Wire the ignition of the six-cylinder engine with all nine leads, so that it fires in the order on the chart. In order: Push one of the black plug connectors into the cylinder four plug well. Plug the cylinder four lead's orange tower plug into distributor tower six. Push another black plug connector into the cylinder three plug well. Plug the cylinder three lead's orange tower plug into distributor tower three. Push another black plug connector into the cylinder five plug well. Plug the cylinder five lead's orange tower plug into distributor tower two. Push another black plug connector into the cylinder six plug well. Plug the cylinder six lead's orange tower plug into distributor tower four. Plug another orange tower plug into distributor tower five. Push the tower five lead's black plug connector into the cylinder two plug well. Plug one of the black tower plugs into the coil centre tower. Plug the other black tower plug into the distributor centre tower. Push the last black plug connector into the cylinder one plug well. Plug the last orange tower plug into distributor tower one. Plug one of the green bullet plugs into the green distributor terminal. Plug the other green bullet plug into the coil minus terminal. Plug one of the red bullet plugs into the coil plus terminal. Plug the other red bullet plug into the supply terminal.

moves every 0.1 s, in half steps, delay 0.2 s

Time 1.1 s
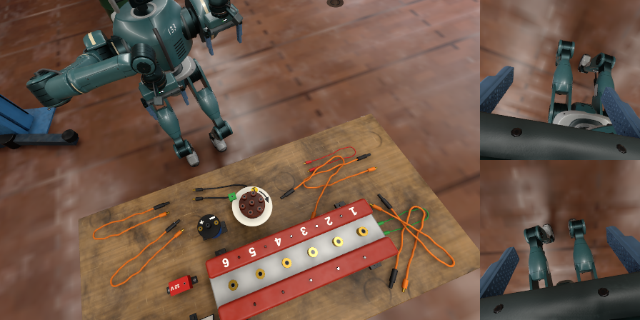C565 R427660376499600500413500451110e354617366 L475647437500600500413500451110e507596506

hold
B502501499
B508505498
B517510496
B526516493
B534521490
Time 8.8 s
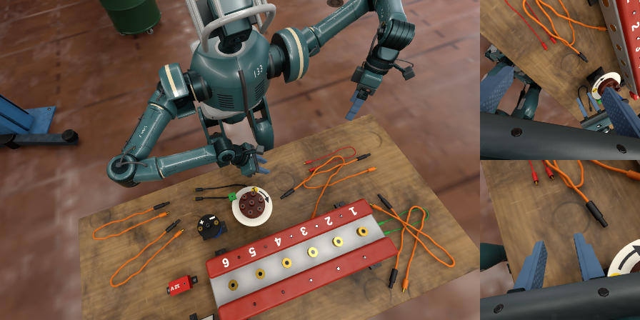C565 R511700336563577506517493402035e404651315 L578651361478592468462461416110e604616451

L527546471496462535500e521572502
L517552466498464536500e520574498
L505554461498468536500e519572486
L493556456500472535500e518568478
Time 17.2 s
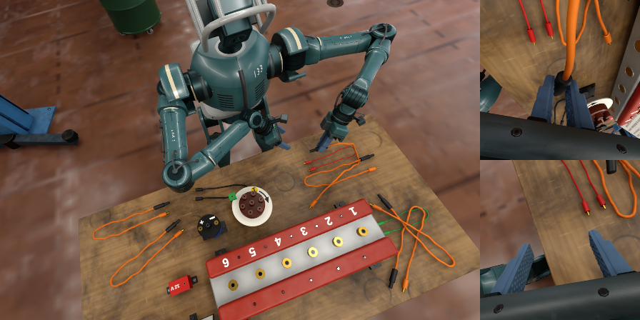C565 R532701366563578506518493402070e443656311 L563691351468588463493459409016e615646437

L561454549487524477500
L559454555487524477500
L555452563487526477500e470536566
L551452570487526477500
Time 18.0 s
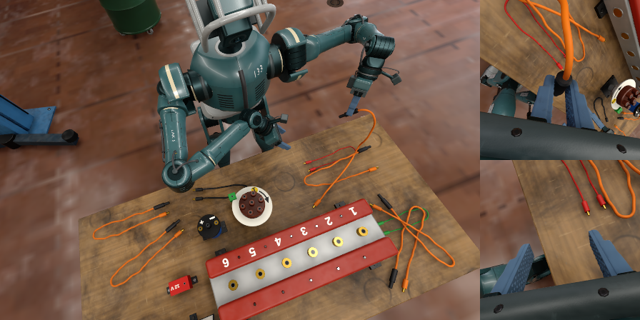C565 R532701366563578506518493402070e443656311 L588671376483587454447453430016e604658467

L518470568487524477500e465548529
L511472565487526477500
L506468555485526477500
L499462540487524477500e485512511
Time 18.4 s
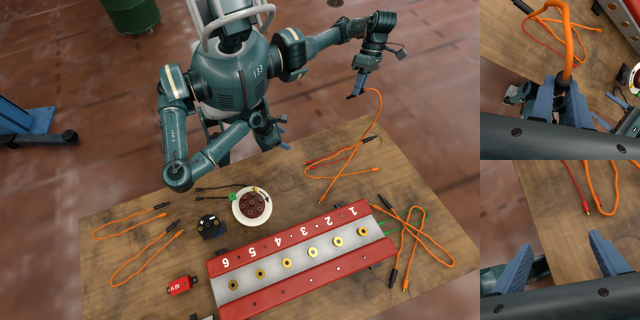C565 R532701366563578506518493402070e443656311 L593664391489585448428457446016e596667476

L489450518487524477500e501490504
L479442498487524479500
L474434485487524479500
L475432480485524479500
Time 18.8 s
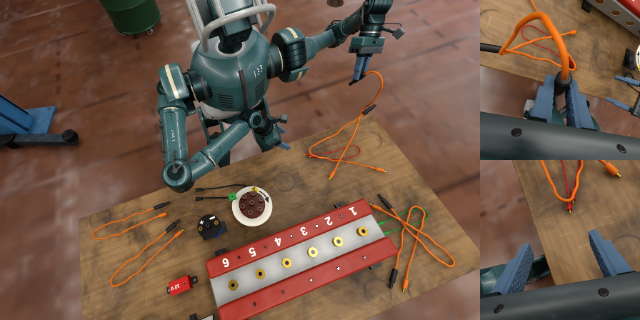C565 R532701366563578506518493402070e443656311 L593655400493580441413466465016e592670478

L475428478485524477500
L475426478485524477500
L477424478485524477500
L477428480485522479500
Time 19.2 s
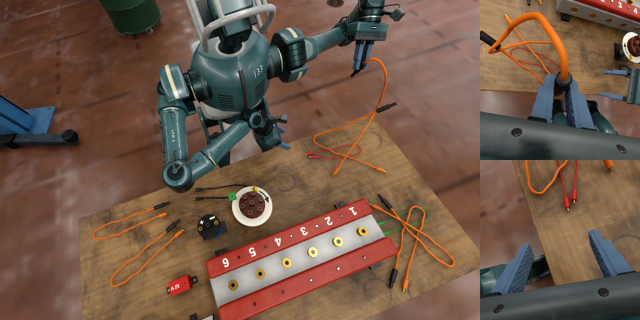C565 R532701366563578506518493402070e443656311 L587641396494575434404479484016e601663471

L480434483488520481500
L483444484491518484500
L488460489492514488500
L494476493494508493500
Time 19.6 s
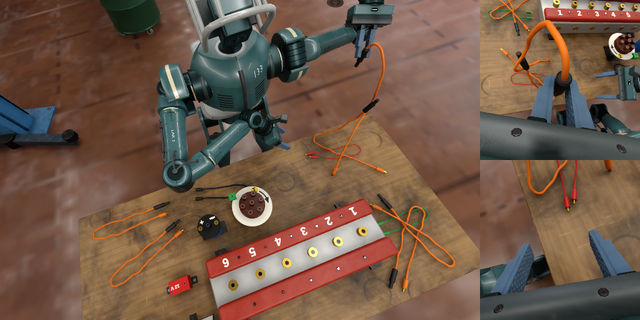C565 R532701366563578506518493402070e443656311 L583626392494570428400494502016e608653460

L497488497
hold
L500500500
hold
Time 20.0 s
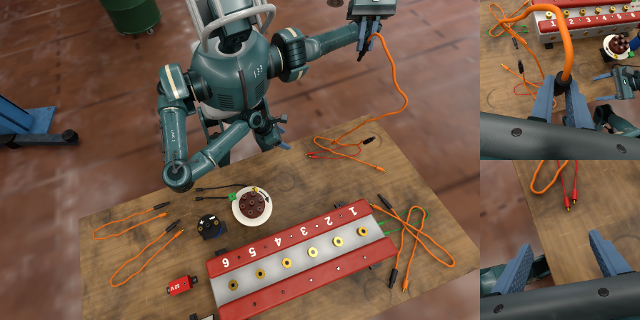C565 R532701366563578506518493402070e443656311 L581620391493567426400500509016e610648456

hold
hold
hold
hold
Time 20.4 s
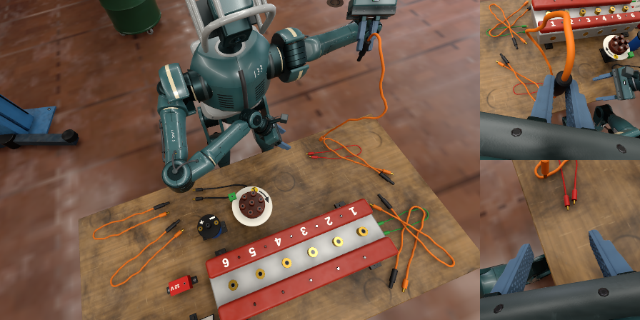C565 R532701366563578506518493402070e443656311 L581619391493567426400500509016e610649456

hold
hold
hold
hold
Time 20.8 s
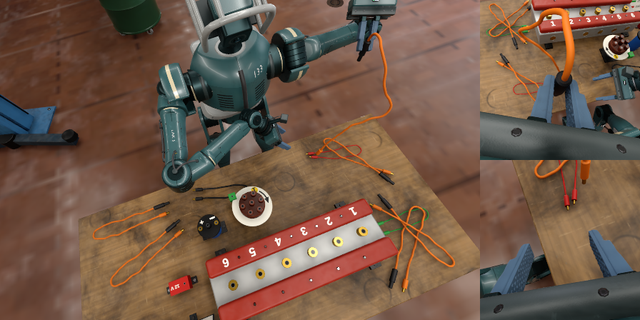C565 R532701366563578506518493402070e443656311 L581620390493567426400499508016e610649456

hold
hold
hold
hold
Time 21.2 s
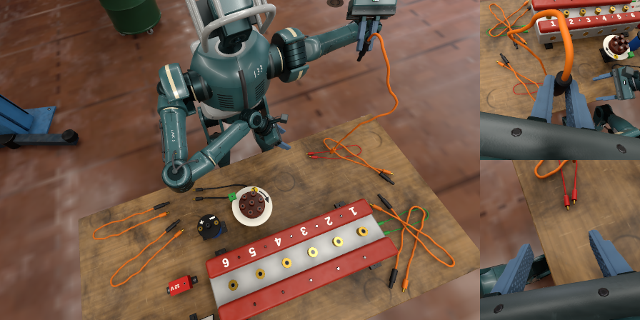C565 R532701365563578506518493402070e443656311 L581620390493567426400499508016e610649456

hold
hold
hold
hold
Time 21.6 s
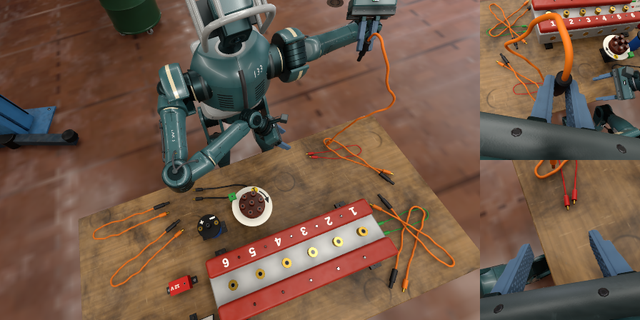C565 R532701365563578506518493402070e443656311 L581620390493567426400499508016e610649456

hold
hold
hold
hold
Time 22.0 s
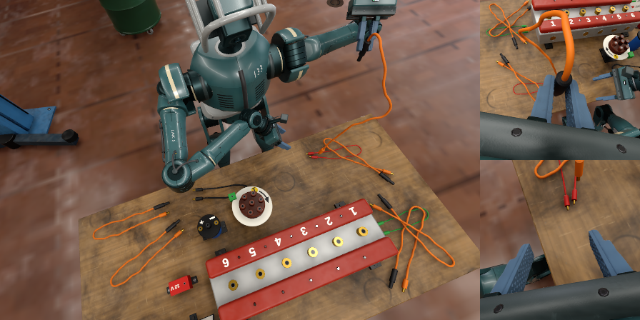C565 R532701365563578506518493402070e443656311 L581620390493567426400499508016e610649456

hold
hold
hold
hold
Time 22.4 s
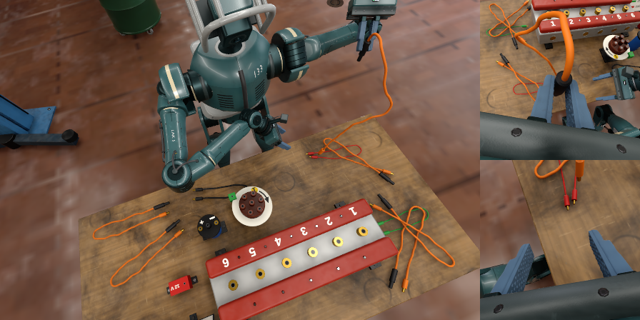C565 R532701366563578506518493402070e443656311 L581620390493567426400499508016e610649456

hold
hold
hold
hold
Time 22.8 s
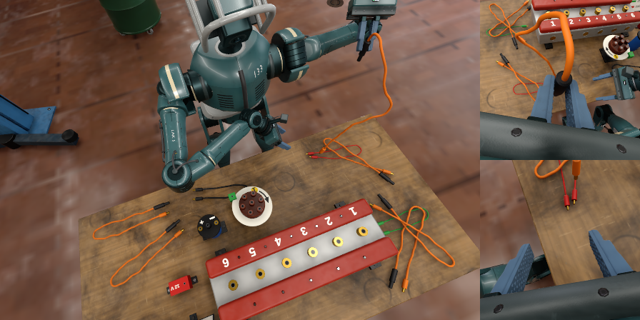C565 R532701366563578506518493402070e443656311 L581620390493567426400499508016e610649456

hold
hold
hold
hold
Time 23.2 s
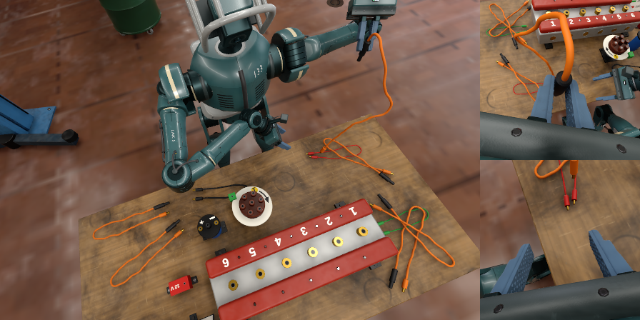C565 R532701366563578506518493402070e443656311 L581620390493567426400499508016e610649456

hold
hold
hold
hold
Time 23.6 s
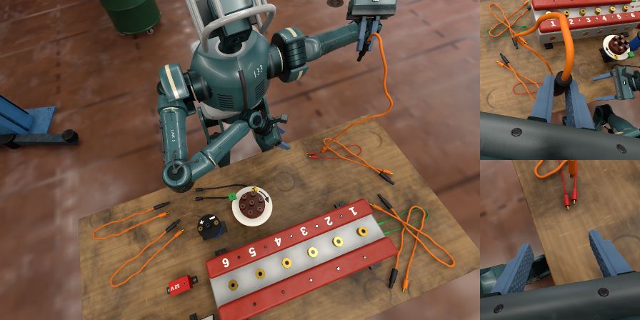C565 R532701366563578506518493402070e443656311 L581620390493567426400499508016e610649456

hold
hold
hold
hold
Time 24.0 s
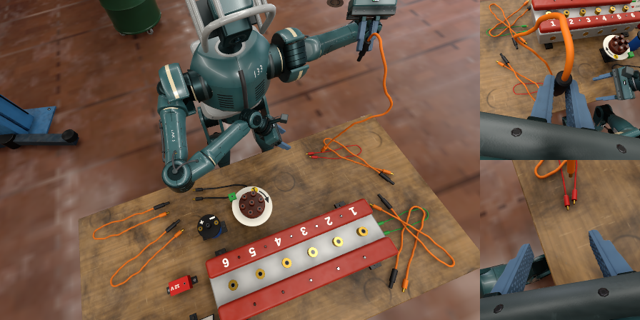C565 R532701366563578506518493402070e443656311 L581620390493567426400499508016e610649456

hold
hold
hold
hold
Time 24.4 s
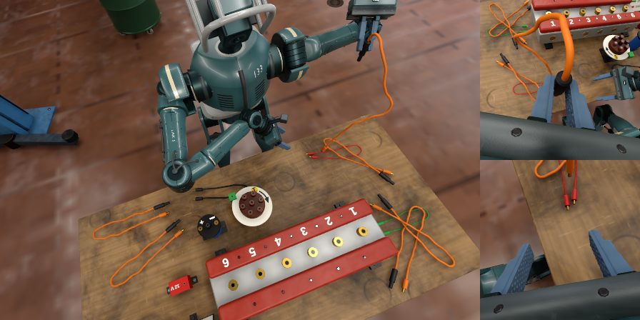C565 R532701366563578506518493402070e443656311 L581620390493567426400499508016e610649456

hold
hold
hold
hold
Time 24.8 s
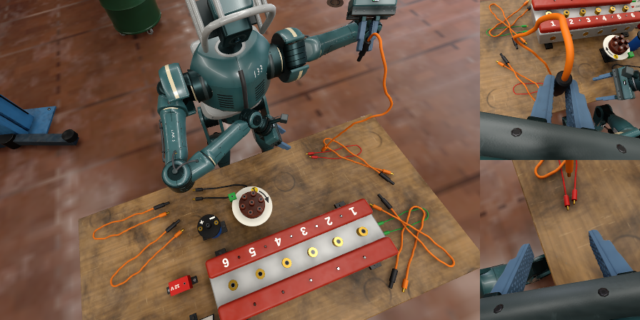C565 R532701366563578506518493402070e443656311 L581620390493567426400499508016e610649456

hold
hold
R502500499502500499465
R508504498
R519508494503502497500
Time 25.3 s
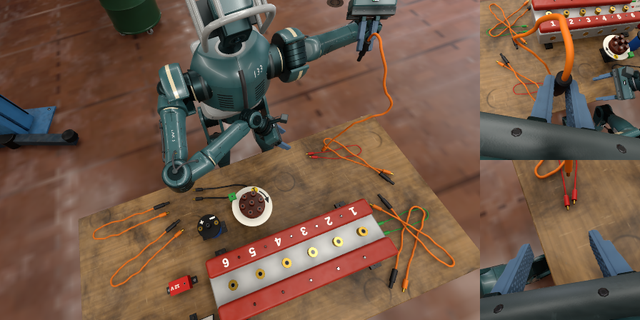C565 R532701366563578506518493402070e443656311 L581620390493567426400499508016e610649456

R541516490505500496500
R561524486509500495500
R576530481510500493500
R582532481510500493500
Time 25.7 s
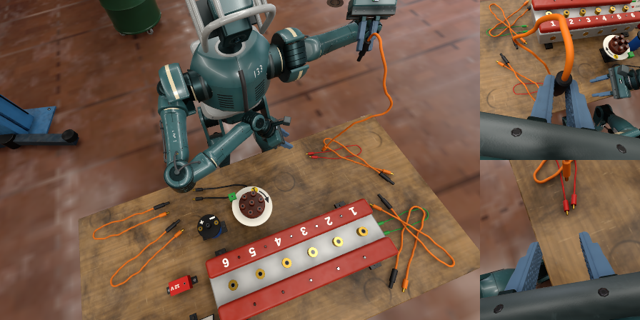C565 R536703364564576507517495402043e444658312 L581620391493567426400500508016e610649456

R581530484510500493500
R574526490509500495500
R564522497505500496500
R551516503
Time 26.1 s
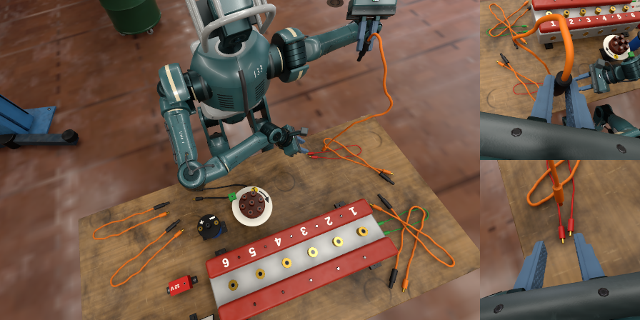C565 R553709361567573513517502402035e452664314 L581620390493567426400500508016e610648456

R535512506
R522508504
R511502501
hold
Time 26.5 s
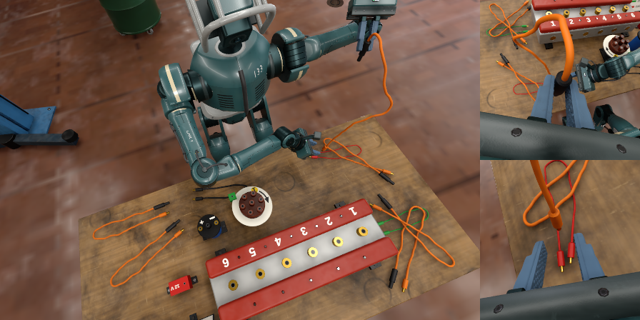C565 R564713361568571515517504402035e460667318 L581620391493567426400499508016e610648456

hold
R500500500
hold
R507498502
R516496504502500501500
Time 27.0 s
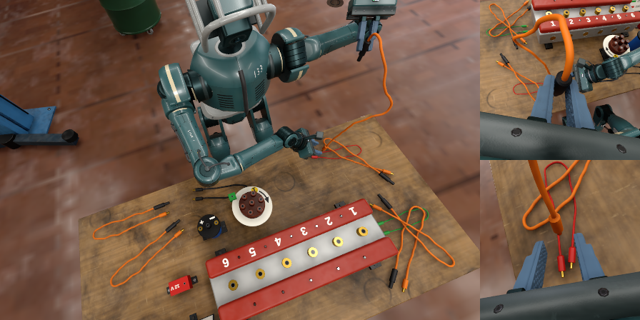C565 R566713361569571515517504402035e462667319 L581620390493567426400499508016e610649456

R525496505
R529498506504500501500
R525504507
R518512505
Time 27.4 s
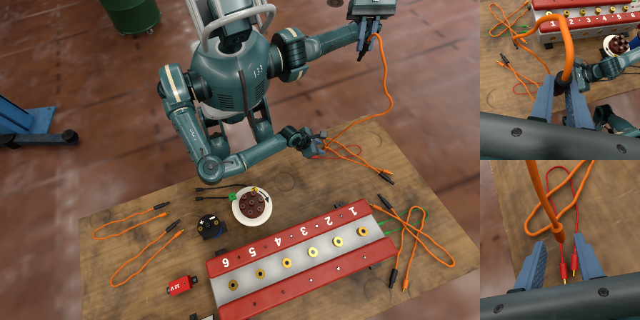C565 R570713362568572516517505402035e464666320 L581620390493567426400499508016e610649456

R513514502
R509510502
R504504501
hold
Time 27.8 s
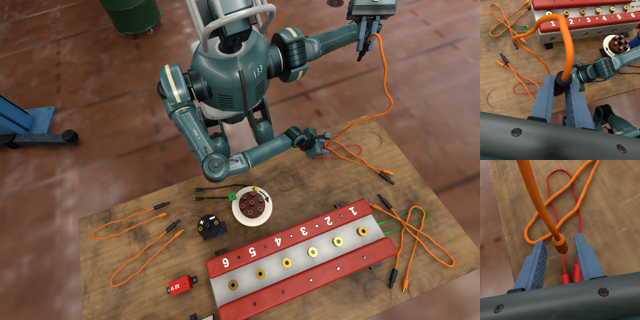C565 R574715363568571516517506402035e468667322 L581620390493567426400499508016e610649456

hold
R500500500500500500465
hold
hold
hold
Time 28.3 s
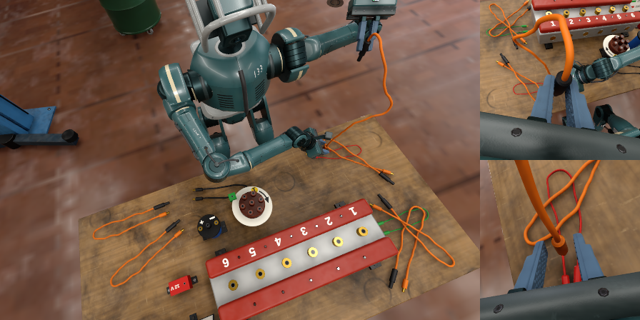C565 R574715363568571516517506402029e469668322 L581620390493567426400499508016e610649456

hold
hold
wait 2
R496494499 L495504491
R491488497 L492508480500502500500
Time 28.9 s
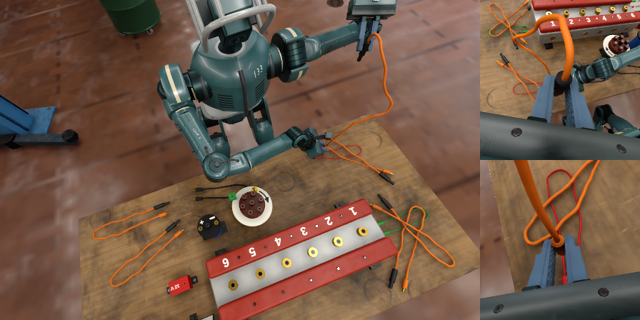C565 R574715363568571516517506402013e469668322 L581620390493567426400499508016e610649456

R481480491500502500500 L483516459500504500500
R469474488 L476522440502506499500
R459468483 L469528424502506499500
R453466475502502501500 L466532414502506501500
